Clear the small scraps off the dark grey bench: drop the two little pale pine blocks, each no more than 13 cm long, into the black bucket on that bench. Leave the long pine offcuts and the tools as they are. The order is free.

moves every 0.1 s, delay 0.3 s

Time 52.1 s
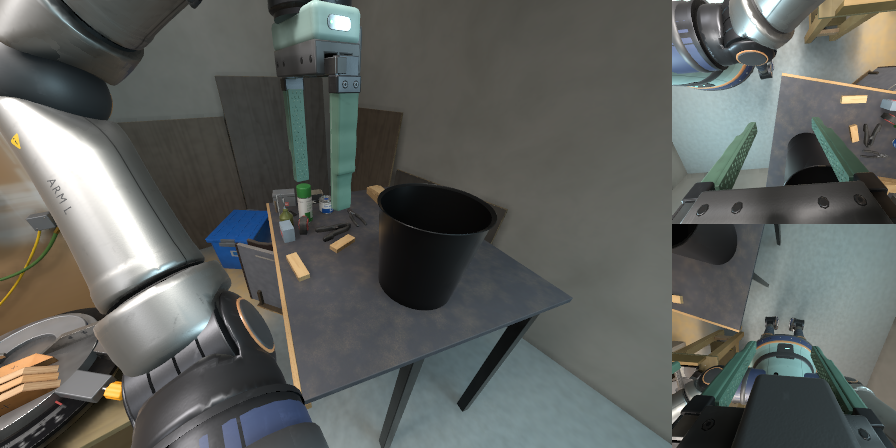C532 R548509264500600500553500415080e551483201 L493522308501600500447500585080e431497311

hold
L500500501
L500500503499499499500
L500499507499496497500
L500498513498494495500e494505502
L500498519497492494500e493507503
L500498524496490492500e492510505
L499500530496487491500e490514506
L496501536495485491500e489516507
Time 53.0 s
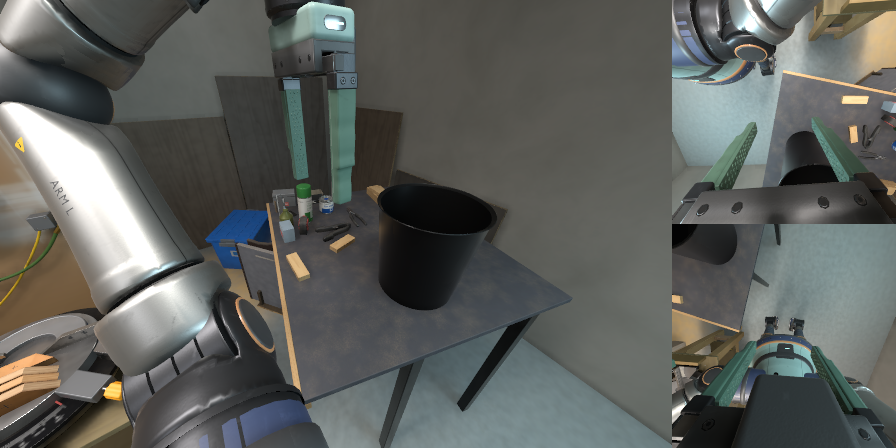C532 R548510264500600500553500415080e551484201 L493522312506600498442505581080e429500312

L494503541494484490500e489518509
L493507545493482490500e488520510
L490513549492480490500e489522511
L488518552492480491500e490525512
L486525554491479492500e492526513
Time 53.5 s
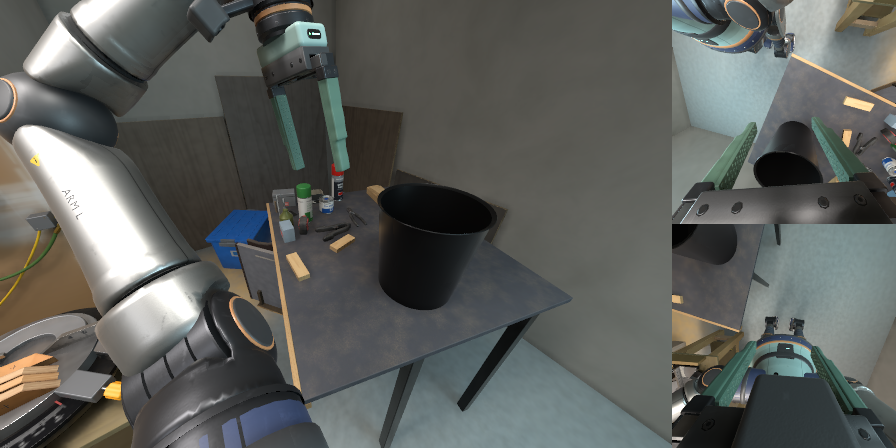C532 R548509264500600500553501415080e551483201 L492522331525596491425525562080e423509317

L485532556490478494500e493527513
L484540554490479496500
L483547552490479498500
L483554549490480500500e501528515
L485558544490481503500e504528516
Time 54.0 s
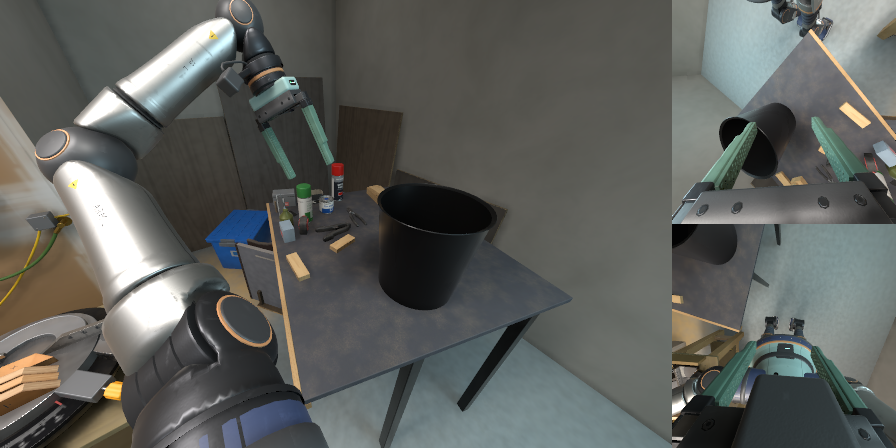C532 R548510264500600500553500415080e551483201 L485535360543589487414545523080e419523324

L486563539490482505500e507527517
L487564534491484507500e508525514
L488564528492486508500e510523514
L489562522493488510500e511521513
L489558518494490511500e513518513
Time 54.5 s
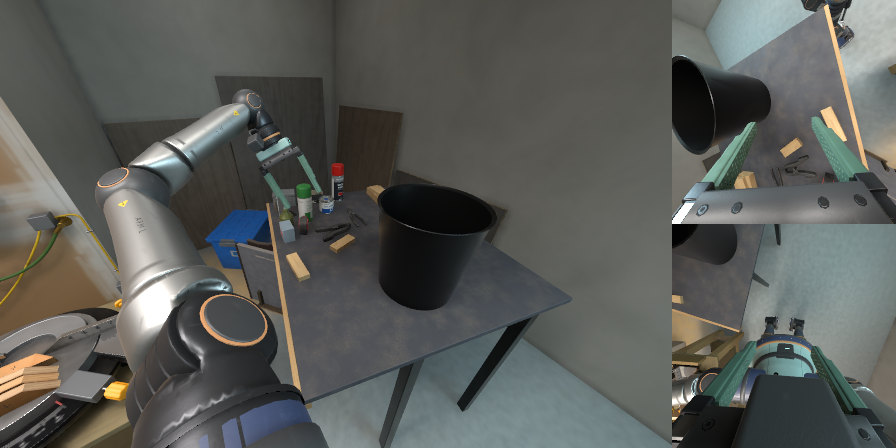C532 R548509264500600500553501415080e551483201 L477566384546588485411543483080e422538333

L489553515495491512500e514515513
L490547512496493512500e514514511
L491541509498495511500e513511510
L490536508499496511500
L490529507499496510500
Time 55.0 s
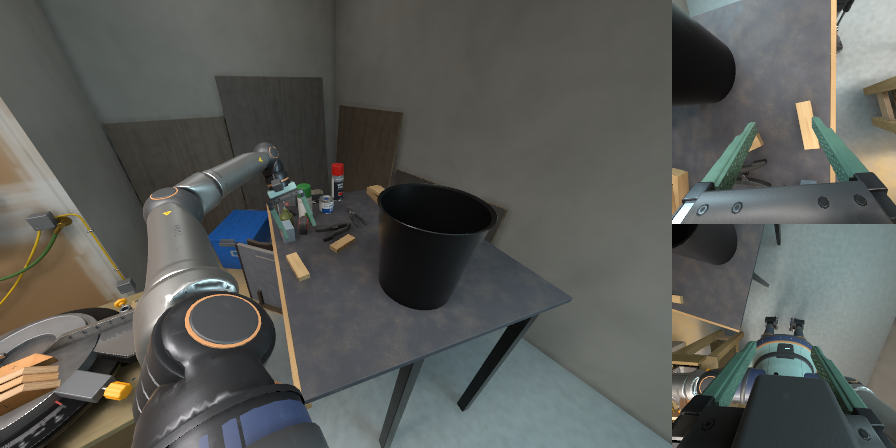C532 R548509264500600500553500415080e551484201 L472598395532593481411523460080e429548340

L492523506499497509500
L493518505500498508500
L495513503501499506500
L496508502501499504500
L498505502
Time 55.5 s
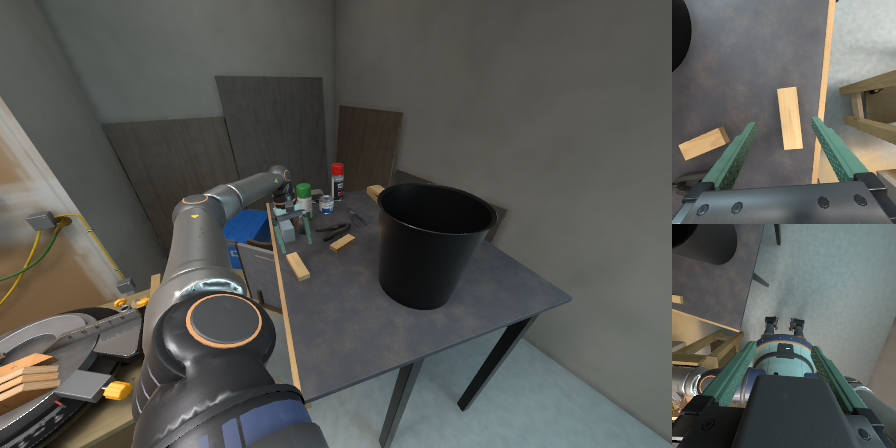C532 R548509264500600500553500415080e551484201 L467614399516597480412505454080e435552343

L499502501500500501500
hold
hold
hold
L500507499
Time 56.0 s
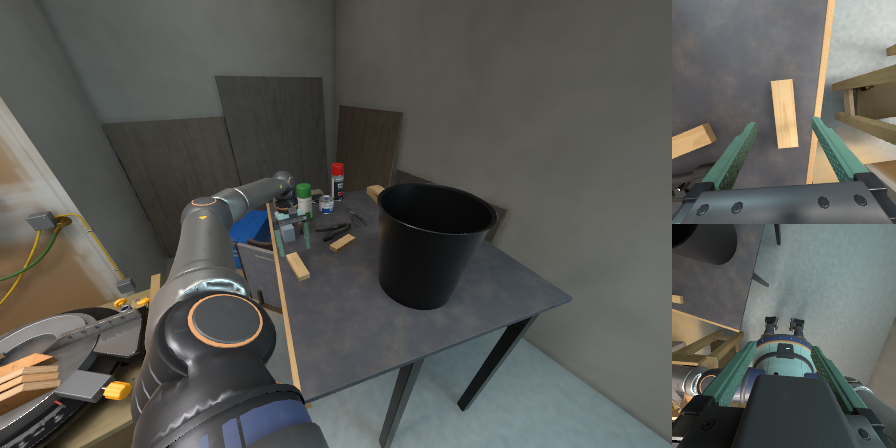C532 R548509264500600500553500415080e551484201 L466618400511598481412500453080e436553344

L500515497500500500486
L501523495
L502526495500499500500
L502523495
L502517497500500500460
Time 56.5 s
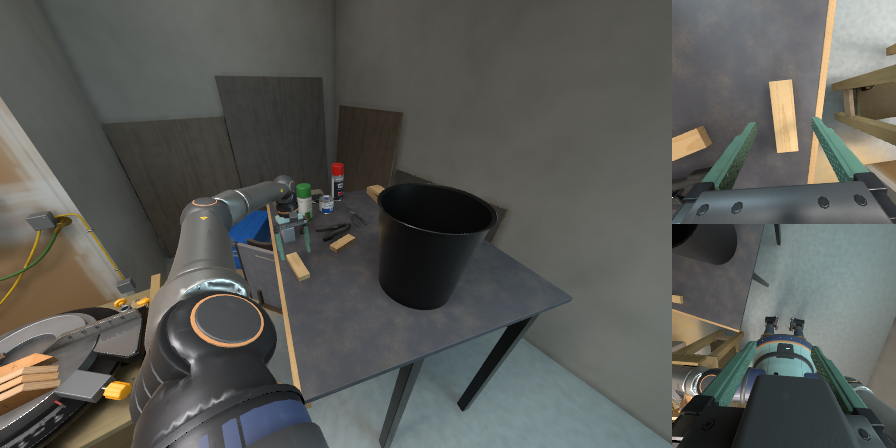C532 R548509264500600500553500415080e551484201 L466623399510598481412500453071e436553343

L501512498500500500460
L501508499500500500460
L500504499500500500460
L500501499500500500460
hold
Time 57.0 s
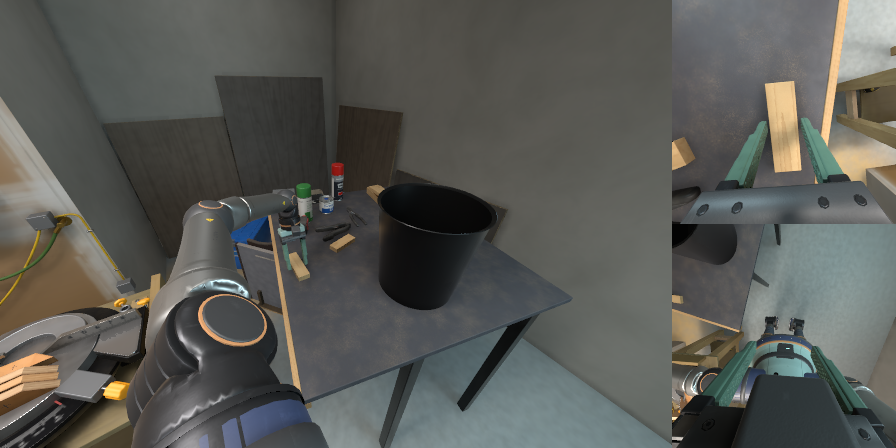C532 R548509264500600500553500415080e551484201 L467632397510598481412500452040e437555344

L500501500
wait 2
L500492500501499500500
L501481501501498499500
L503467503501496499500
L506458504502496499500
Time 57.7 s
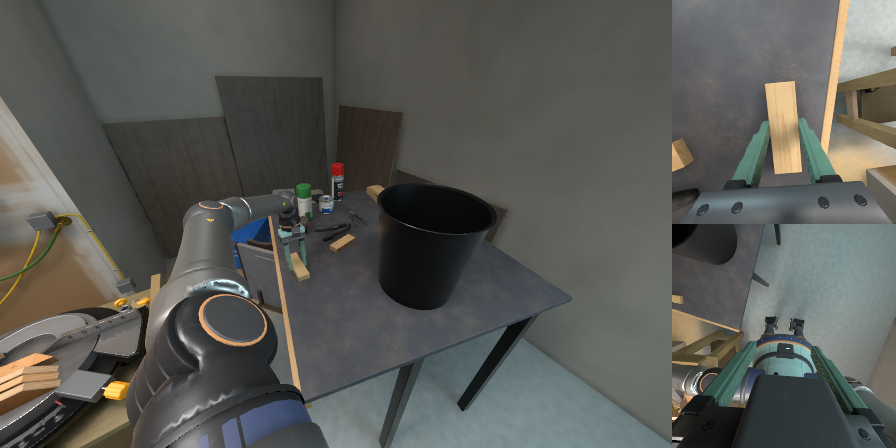C532 R548509264500600500553500415080e551484201 L467631397510598482412500452039e436554343

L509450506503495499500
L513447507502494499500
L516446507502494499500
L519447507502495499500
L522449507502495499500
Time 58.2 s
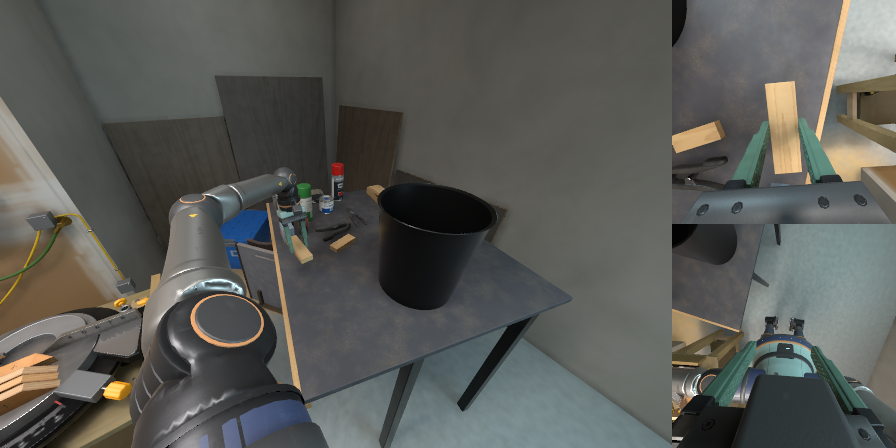C532 R548509264500600500553500415080e551484201 L471608399514598487417504444039e434550342

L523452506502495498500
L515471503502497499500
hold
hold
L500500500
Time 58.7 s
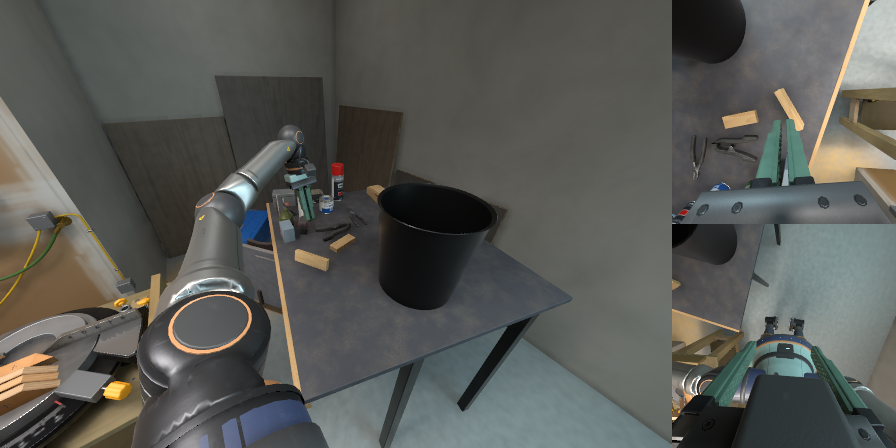C532 R548509264500600500553500415080e551484201 L480583402517598491422508438000e443551347

L500500500500500500540
L500506500500498500540
L498515499500495501540
L496525499499491503540
L495532499499488503540
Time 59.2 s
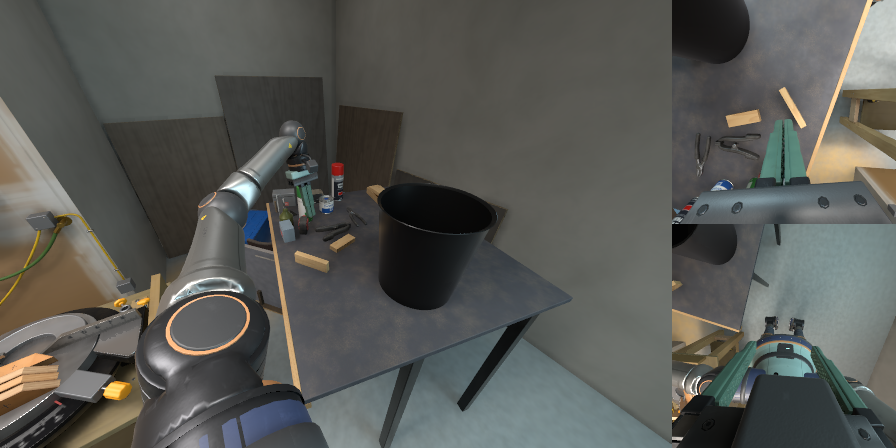C532 R548509264500600500553500415080e551484201 L480584402517598492423508437010e443551347

L494537499500486503540
L493539499500486503540
L494537499499486503534
L497535499499487503500
L499529499500489503500
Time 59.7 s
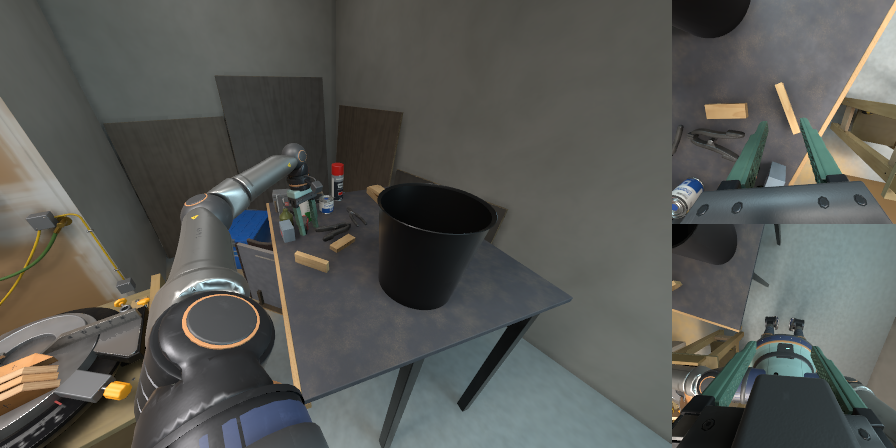C532 R548509264500600500553500415080e551484201 L478601402513599494438504422055e436551343

L500524499500492502500
L500518500500494501500
L501513500500495501500
L501507500
hold
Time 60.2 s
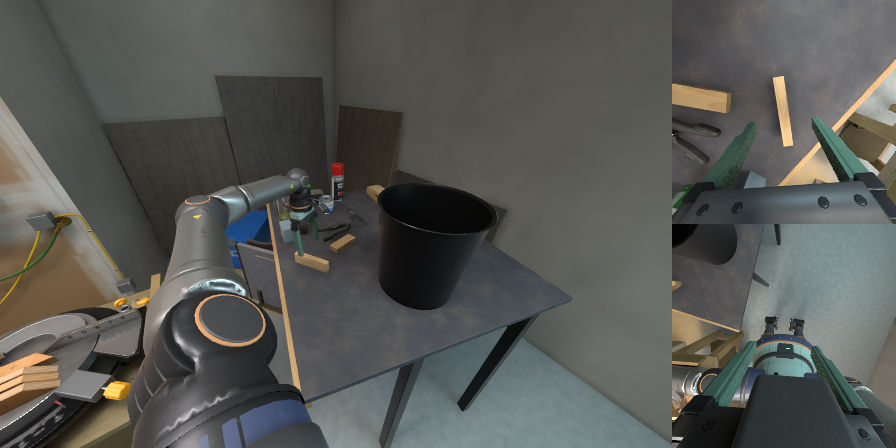C532 R548509264500600500553500415080e551484201 L477616401510599495454500411080e435552343

hold
L500507500
L501515499500500500465
L503523498
L503526498
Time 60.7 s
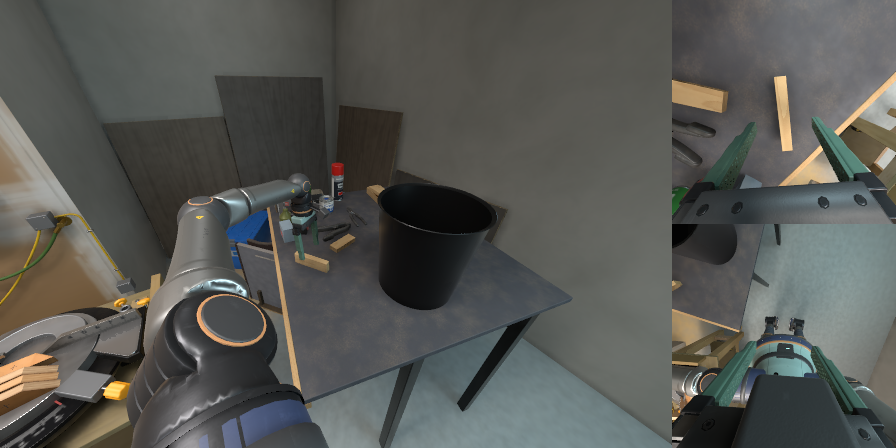C532 R548509264500600500553500415080e551484201 L477619401509599495456500410080e435553343

L502523499
L501517500500500500460
L501512499500500500460
L501508499500500500460
L500504500500500500467
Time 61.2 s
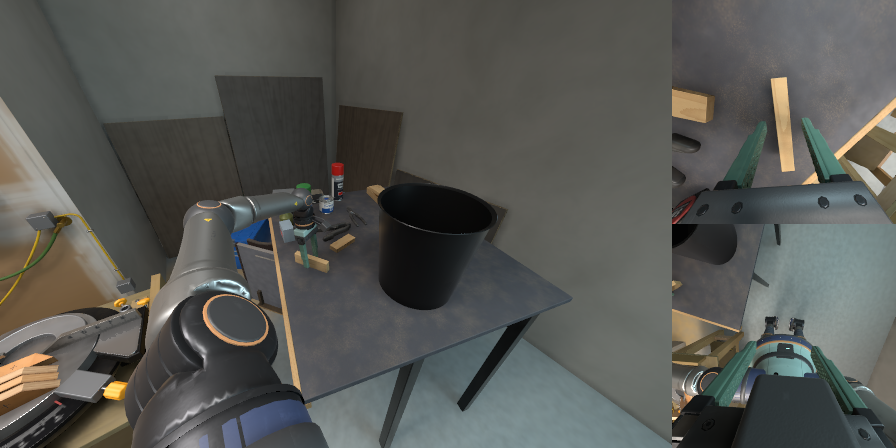C532 R548509264500600500553500415080e551484201 L479631401509599495456500410042e437555344

hold
hold
L500491501501498500500
L501480501501497499500
L503467502501496499500
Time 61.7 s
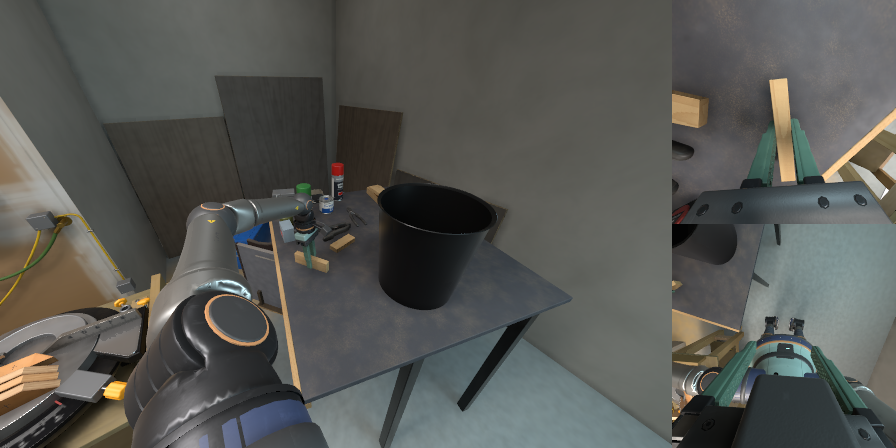C532 R548509264500600500553500415080e551484201 L479633401509599495456500410018e438556344

L505458504501494499500
L507451506501493499500
L510447507501492498500
L513445508502492498500
L515446508502492498500
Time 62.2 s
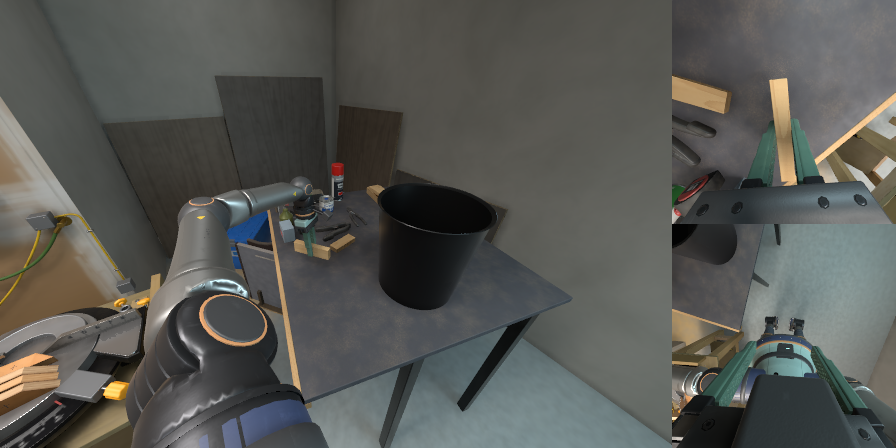C532 R548509264500600500553500415080e551484201 L481615402511599498464502407018e435552343

L518446508502492498500
L520448507501492498500
L523448507501492498500e536492513
Re501498498 L525449506502493498500e538484510
L527453503502493499500e535476507
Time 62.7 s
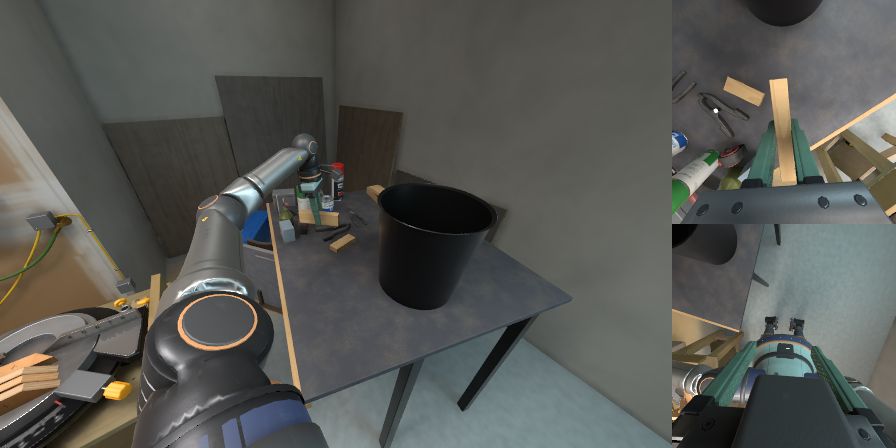C532 R548509264500600500553500415080e551484201 L489585406515599503479506402018e446553348

L528456502501493498500e530470502
L531456501502492498500e529465499
L535455498502492497500e532465496
L541458495502492497500e537466494
L543464493502492497500
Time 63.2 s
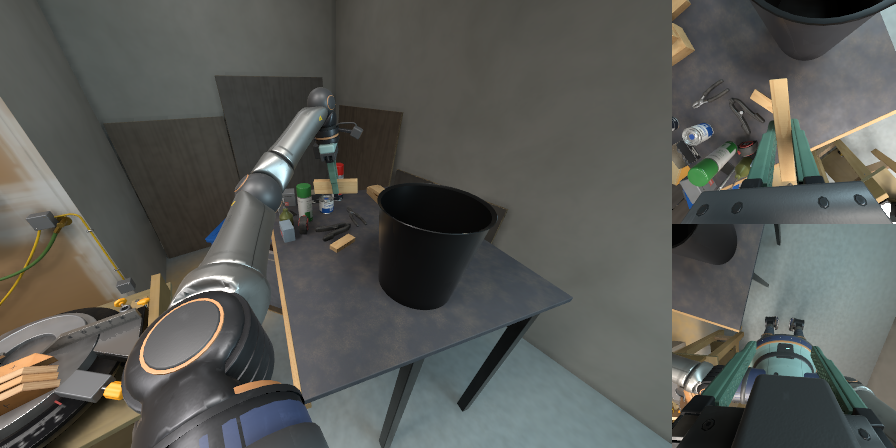C532 R548509264500600500553500415080e551484201 L504560407518598507493508401018e464539350

L547470489502492497500
L550477486501493497500
L551488483501493497500
L552497480501493497500
L550509479501493497500
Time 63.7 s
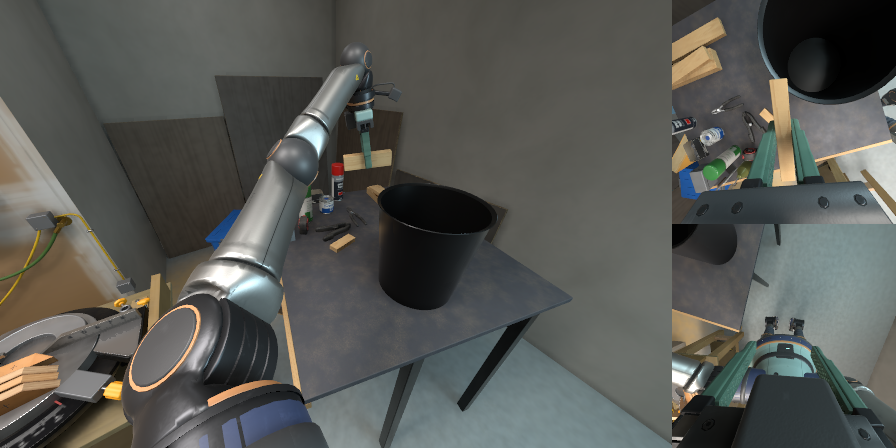C532 R548509264500600500553500415080e551484201 L527542402522597511508510401018e484524345

L547518478501492496500
L542529479501492496500
L537537480500493496500
L530543483500493496500
L524547486500493496500
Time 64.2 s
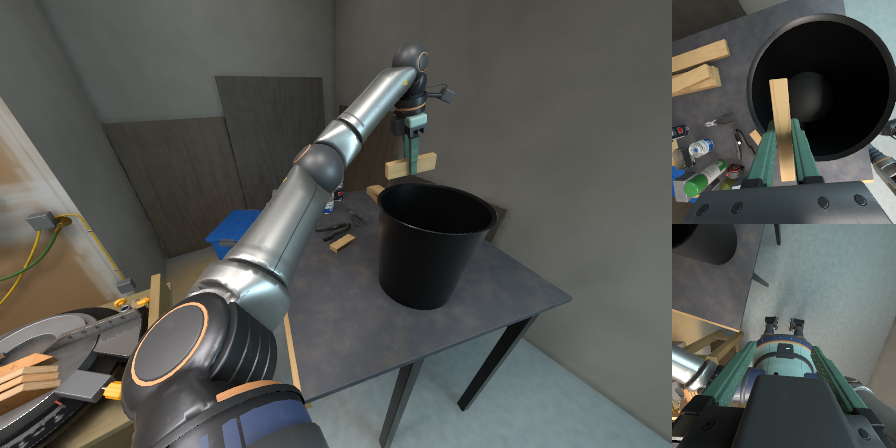C532 R548509264500600500553500415080e551484201 L553548391525595517523512403018e491532345

L517547490500493496500
L511544493500494497500
L506537496500495498500
L503529498500496498500
L501521499500497498500
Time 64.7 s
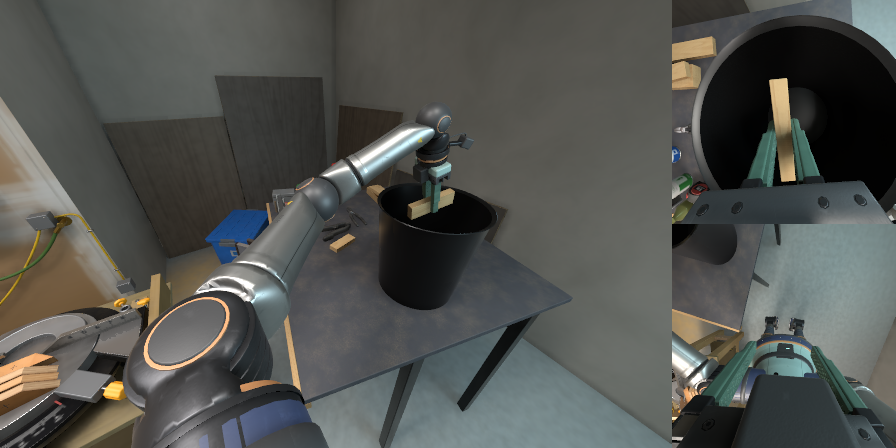C532 R548509264500600500553500415080e551484201 L565573384528594521536510407018e488548349

L500515500
L500508500
hold
hold
hold
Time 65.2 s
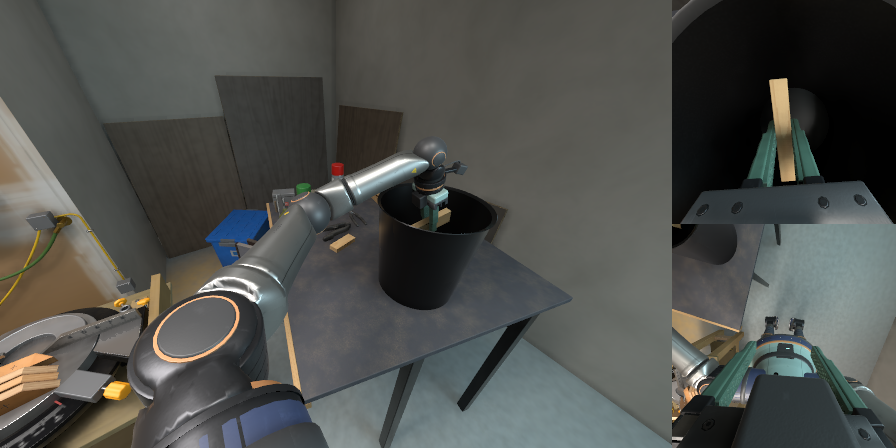C532 R548509264500600500553500415080e551484201 L566583383529593522540509409018e485553349

L500500500500500500516
hold
hold
hold
L499494501500499500540
L497484502500499499540
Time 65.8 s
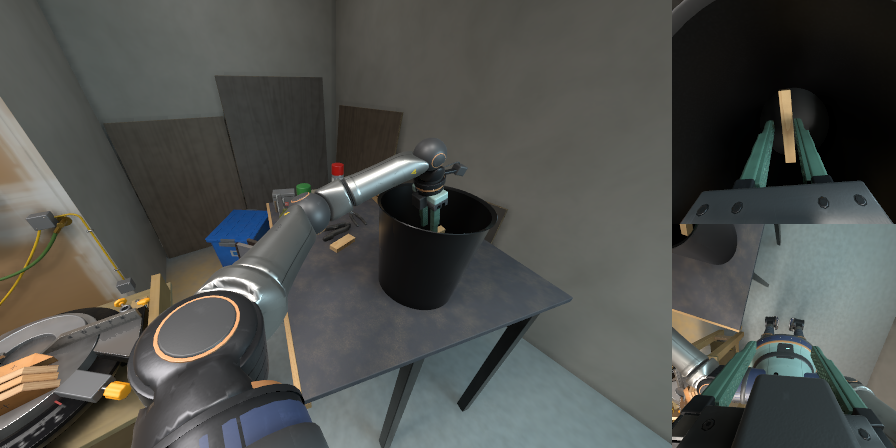C532 R548509264500600500553500415080e551484201 L566583383529593522540509409034e485553350

L493471504500498499537
L488462507500498499500
L484456510499497499500
L479455512499497499500
L474457514500497499500
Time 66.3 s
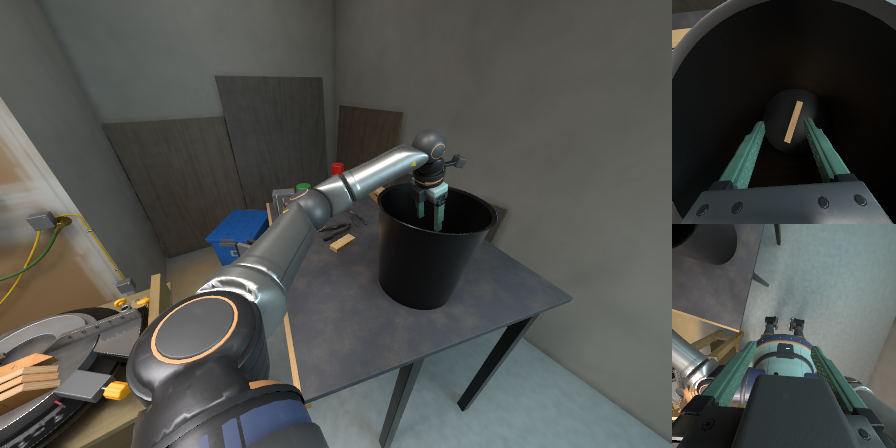C532 R548509264500600500553500415080e551484201 L564575384530593523542509410066e485549350

L468461516500497499500
L464467519499496499500
L460474521499496499500
L457482522499496500500
L454491524499496500500
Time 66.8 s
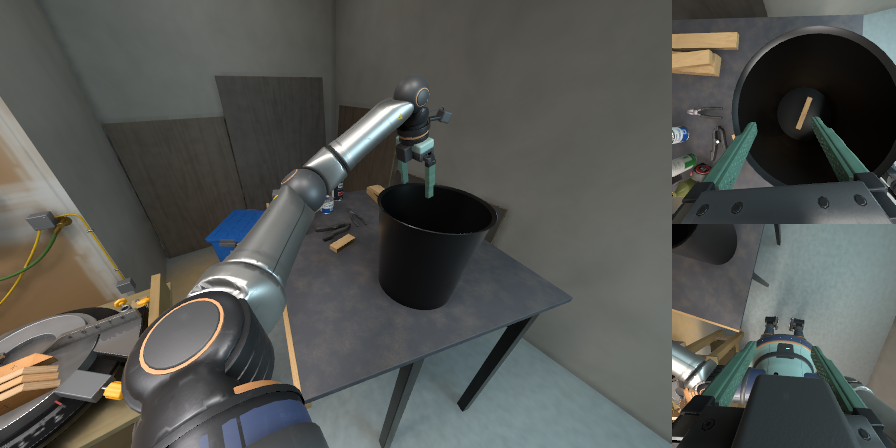C532 R548509264500600500553500415080e551484201 L550552392531592523547506412080e481538349

L454502524499497500500
L455513524499497500500
L460522522499496500500
L464530521499496500500
L468537519499496501500
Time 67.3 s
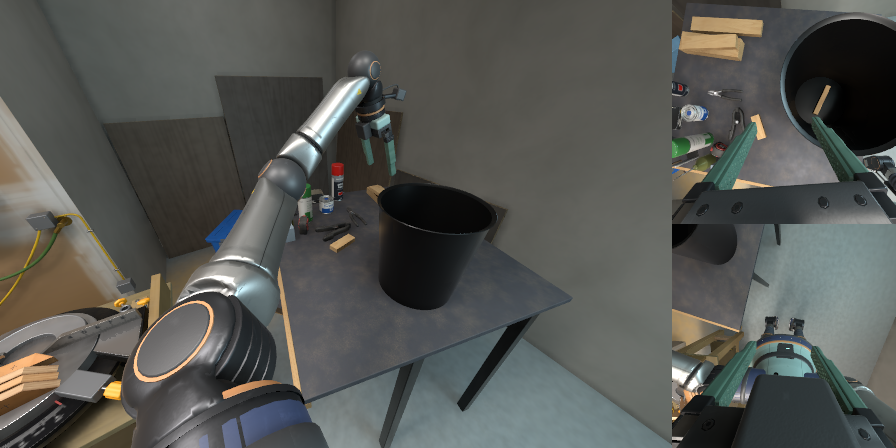C532 R548509264500600500553500415080e551484201 L526547405530593523553504415080e469537350

L472542518499496501500
L477545516499496500500
L481547514499496500500
L485548512498496501500
L489550511498496501500
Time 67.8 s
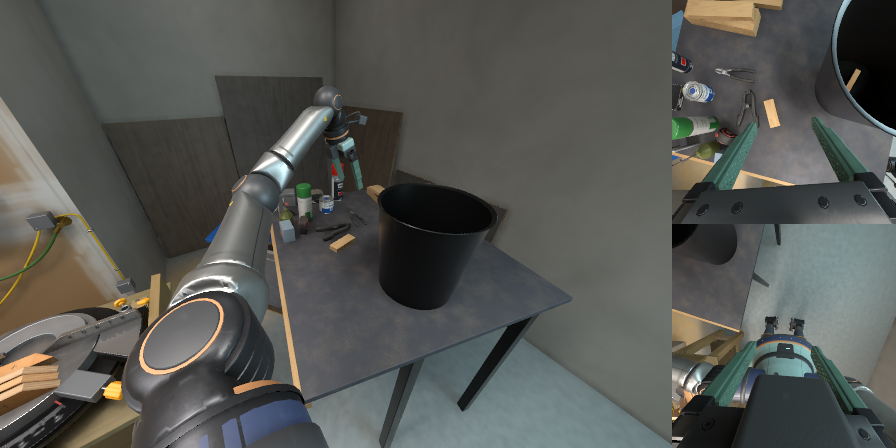C532 R548509264500600500553501415080e551484201 L508566416528593523559503419080e456547350

L492551510498496501500
L495551510499495501500
L497550509499495501500
L500545507499496501500
L502539506499497501500
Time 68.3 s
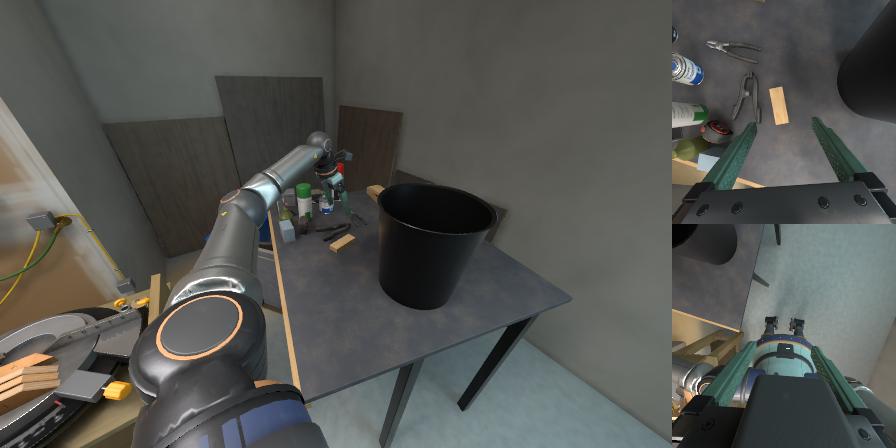C532 R548509264500600500553500415080e551484201 L502593422525594522565501424080e452554349

L503531505499498501500
L503523504499498501500
L502517503
L502511502500499500500
hold
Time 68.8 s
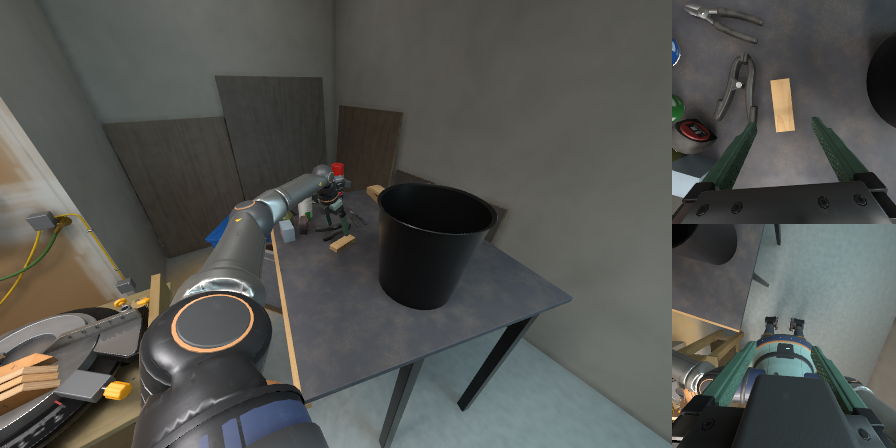C532 R548509264500600500553500415080e551484201 L503614426521595521570500429080e457559350

hold
hold
hold
L500507502
L502515503500500500486
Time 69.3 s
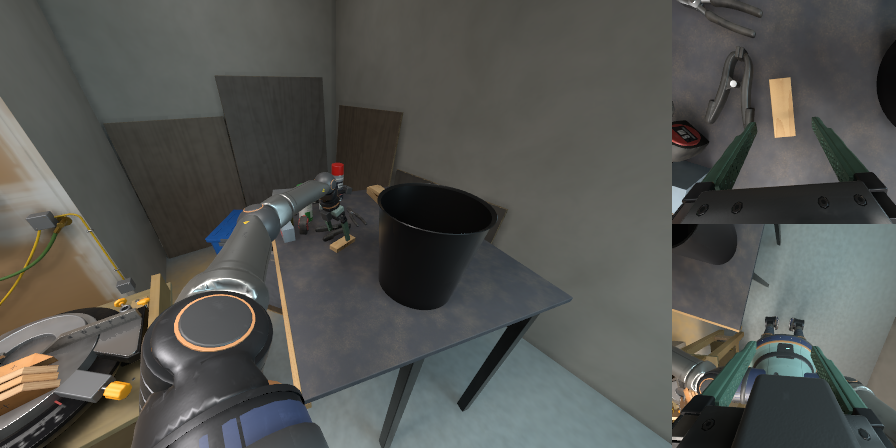C532 R548509264500600500553500415080e551484201 L503618426521595521571500430080e458560350

L504523504
L505526505
L505523505
L504516504500500500460
L502509503500500500460
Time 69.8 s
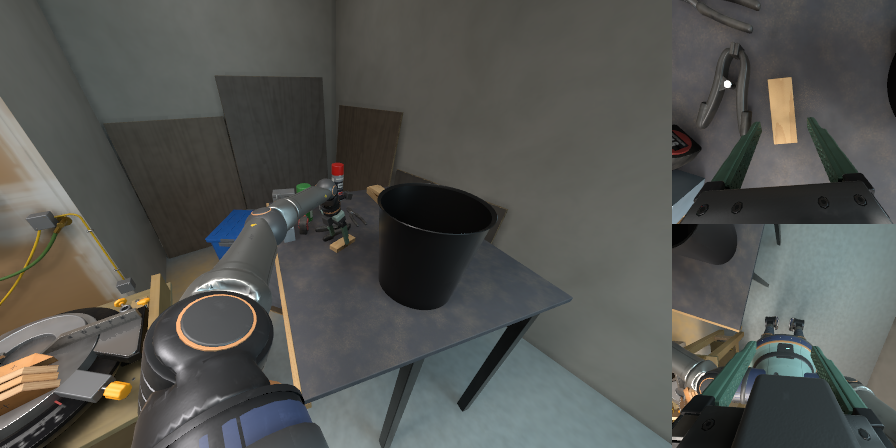C532 R548509264500600500553500415080e551484201 L505627428521595521571500430066e464563350

L501505502500500500460
L500503501500500500460
L500501500500499500460
hold
L500501500
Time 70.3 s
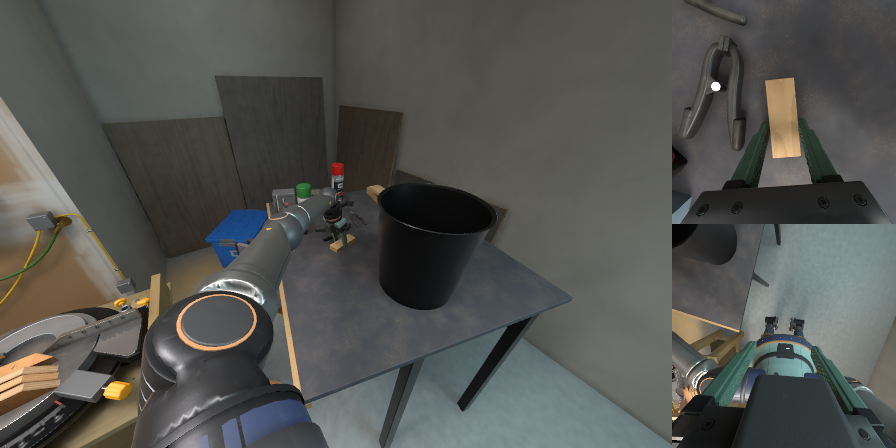C532 R548509264500600500553500415080e551484201 L506632429521595521571500430039e470565350

hold
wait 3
L500492500
L500481500
L500468500
L500458498
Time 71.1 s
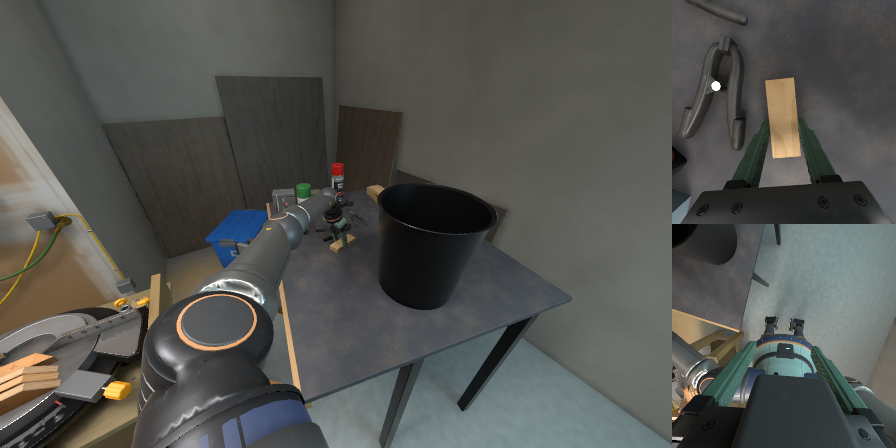C532 R548509264500600500553500415080e551484201 L506631429521596521572500430039e469565350

L501450497
L501447497
L502444496
L503444494
L505446493
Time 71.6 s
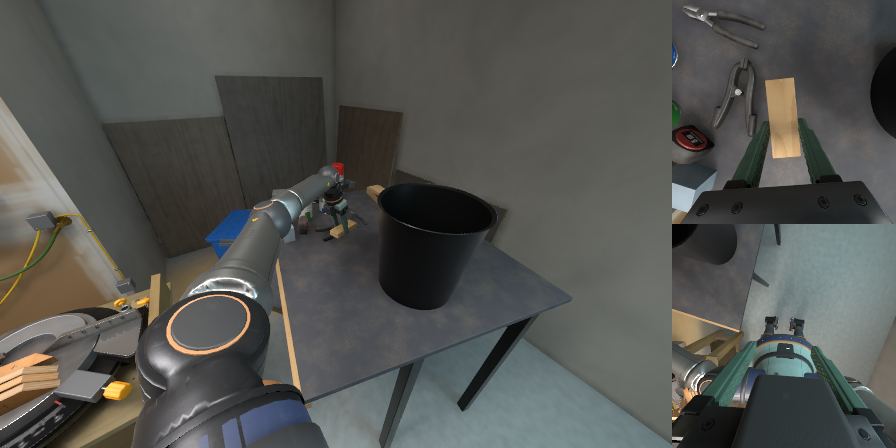C532 R548509264500600500553500415080e551484201 L506608428521595521571500430039e464556351

L507446492
L510446490
L512447488
L515450485
L518450483
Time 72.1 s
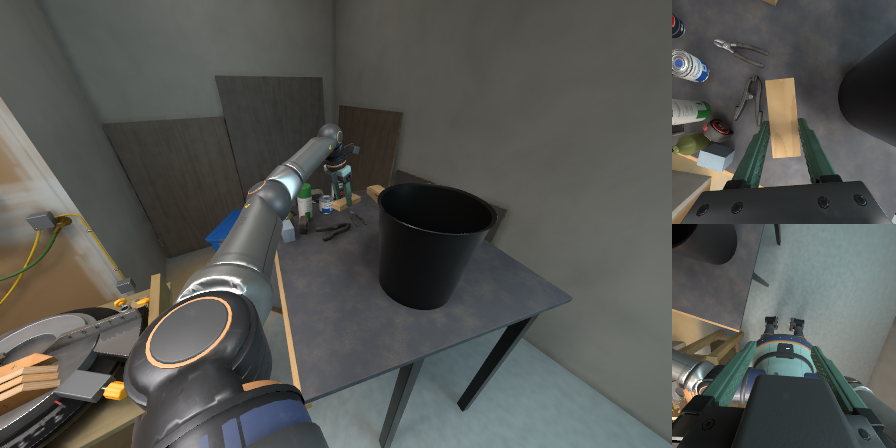C532 R548509264500600500553500415080e551484201 L509578424521595521571500430039e467545351

L522453481
L526457478
L532463475
L536471472
L540481469
